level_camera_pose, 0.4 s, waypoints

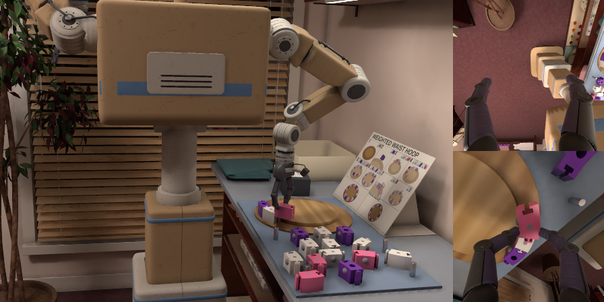R 202 542 1530, -1 100 -1, -64 -2 -77, 28, tips 0 -22 145, 0 23 146. L -455 101 1562, 0 100 0, 98 0 21, 126, tips 0 75 146, 0 -74 147. Base. Camera 1390, 1 23 97, 100 -4 0
R551635632499600499436498423028t500500500i500500500 L386525641500600500598500521126t500500500i500500500 B500500500

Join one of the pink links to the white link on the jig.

R550638632499600499437499423013t500532484i500455473
